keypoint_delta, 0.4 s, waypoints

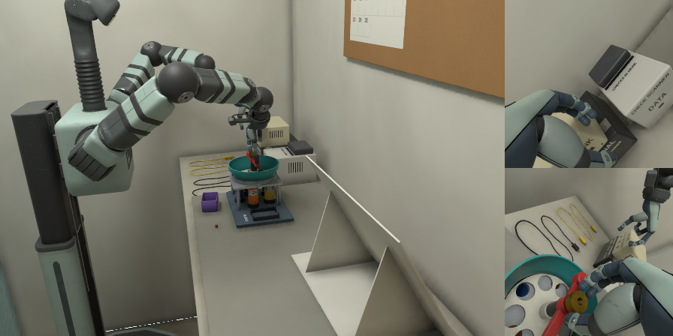R -15 425 1301, 0 100 0, -16 0 99, 30, tips 13 18 105, 20 61 106, 5 61 105, -8 34 55. L -28 424 1589, 1 100 0, -99 1 -17, 45, tips 12 -10 105, 20 -68 105, 6 -68 105, -9 -34 55. Base. Camera 620, -2 35 94, 100 5 0

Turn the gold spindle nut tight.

R499502501536500519462500482t501500500i501500500m500501500r500500500 L500500500495500499504500501t500500500i500500500m500500500r500500500 B500500500
